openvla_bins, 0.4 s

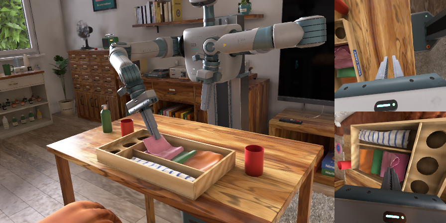R -41 95 1051, 39 92 -9, -66 35 67, 2. L 165 -21 1204, -7 92 38, 64 -25 73, 16. Base. Camera 460, -6 -96 -28

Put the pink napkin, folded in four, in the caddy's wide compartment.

127 144 134 128 128 128 0 128 128 128 128 128 128 32 128 128 128
